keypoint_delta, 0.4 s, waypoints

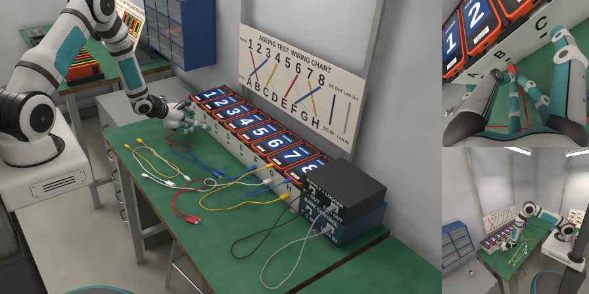R -118 813 1343, 66 62 42, -52 78 -34, 1, tips 0 -6 144, 89 -29 145, 8 5 146, -8 6 145, -89 -29 145. Base. Camera 861, -1 57 82, 100 1 0

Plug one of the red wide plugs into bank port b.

R503499502497504498502497501t500502498i500500500m495498497r506499497l500500500 B500500500
